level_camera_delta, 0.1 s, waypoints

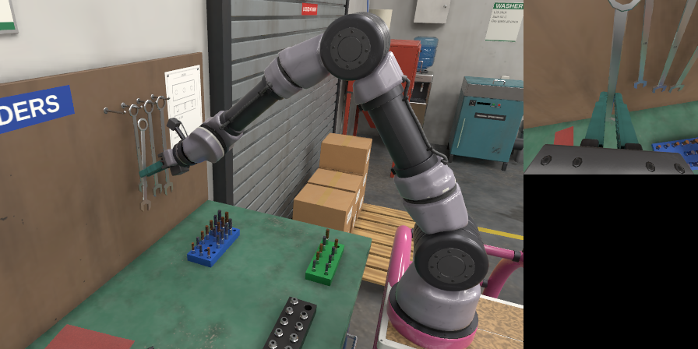R -302 408 916, -79 51 34, 51 24 82, 12. Camera 766, 1 41 91, 100 -2 0

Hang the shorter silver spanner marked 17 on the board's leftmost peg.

R494479517521490503488
